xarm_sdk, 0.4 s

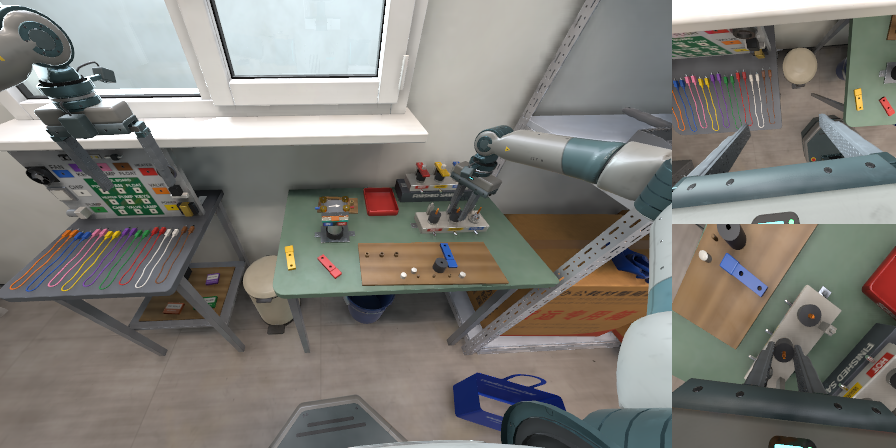R 658 -496 68, 0 0 -100, 93 36 0, 35. L 625 394 292, 0 0 -100, 0 -100 0, 128. Base. Camera 136 -10 591, 70 -9 -71, -12 -99 0
right.set_servo_cartesian([658.1, -496.1, 68.3, 180.0, 0.1, 111.4])
right.set_gripper_position(232)
left.set_servo_cartesian([625.5, 394.5, 292.3, -179.9, 0.1, 0.0])
left.set_gripper_position(850)
base.move(0.0, 0.0, 0.0)

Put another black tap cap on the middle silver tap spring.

right.set_servo_cartesian([658.1, -496.2, 67.2, 180.0, 0.1, 50.9])
right.set_gripper_position(196)
left.set_servo_cartesian([625.6, 394.2, 292.6, -180.0, 0.1, 0.0])
base.move(-0.1, 0.1, 0.0)
